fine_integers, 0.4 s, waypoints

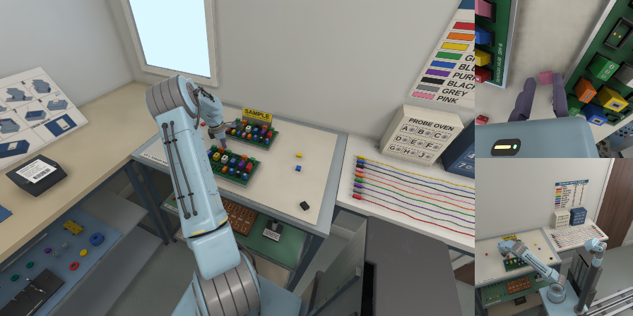R 357 -506 33, -20 -15 -97, -58 81 0, 29. Base. Head -63 43. Camera -22 111 626, 33 -65 -68, -89 -45 0
35741,-50567,3317,8908,-27614,1195,2949,0,0,0,-10987,7507

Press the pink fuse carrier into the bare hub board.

35886,-50731,2400,8979,-27590,1197,48,4,2,0,-10979,7505
